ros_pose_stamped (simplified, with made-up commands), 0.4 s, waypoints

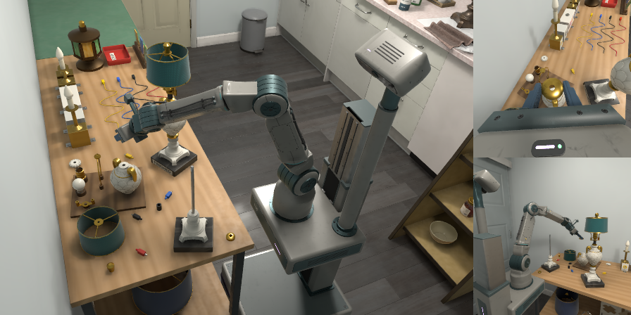R 594 -270 313, 34 -64 -69, -88 -47 0, 43. Base. Camera 659 859 1204, -29 -68 -67, -94 35 5
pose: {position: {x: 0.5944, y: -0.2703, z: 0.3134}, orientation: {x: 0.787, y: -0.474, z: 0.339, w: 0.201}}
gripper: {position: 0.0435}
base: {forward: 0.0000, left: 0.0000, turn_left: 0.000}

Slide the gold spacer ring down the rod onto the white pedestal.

pose: {position: {x: 0.5212, y: -0.1510, z: 0.3599}, orientation: {x: 0.770, y: -0.504, z: 0.327, w: 0.214}}
gripper: {position: 0.0336}
base: {forward: -0.0002, left: 0.0000, turn_left: 0.000}
